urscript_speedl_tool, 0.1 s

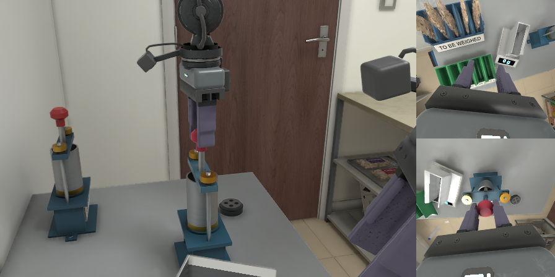R -13 238 652, 0 100 -1, -33 1 94, 34. L 139 212 279, -44 89 10, 22 0 98, 50. Camera 496, 0 35 94, 100 1 0

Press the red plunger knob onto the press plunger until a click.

speedl(in_tool([0.011, -0.005, -0.050, 0.00, 0.00, 0.00]), a=5) # right
rq_move(255) # right
speedl(in_tool([0.000, 0.000, 0.000, 0.00, 0.00, 0.00]), a=5) # left
rq_move(118) # left
